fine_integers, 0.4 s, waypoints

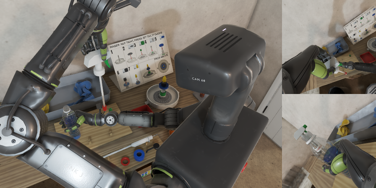R 619 138 927, 18 97 -14, 98 -19 0, 29, tips 15 17 124, 21 67 126, 4 55 126, -12 64 122, -27 90 109. L 418 25 1351, 0 -6 -100, -96 28 -2, 22, tips 18 -27 124, 22 -65 126, 4 -63 125, -12 -61 121, -27 -60 109. Base. Camera -39 350 1694, 48 -55 -68, -75 -67 1
61881,13806,92693,-14577,-12030,-12670,2880,1509,1684,12394,2078,6670,12567,400,5458,12582,-1206,6420,12178,-2723,8970,10902,41770,2462,135075,18604,-24845,760,2165,1835,-2718,12390,2155,-6460,12579,411,-6306,12477,-1197,-6116,12085,-2739,-5959,10868,0,0,0

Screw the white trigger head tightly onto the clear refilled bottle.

61867,13794,92682,-14575,-12022,-12672,0,1811,5119,11441,2031,4885,11924,492,4622,12055,-1204,5971,12070,-2773,8920,10902,41767,2455,135092,18610,-24854,747,677,1869,-5826,11188,2036,-4502,11872,402,-5488,12161,-1161,-5658,11912,-2719,-5903,10878,5,-1,-1
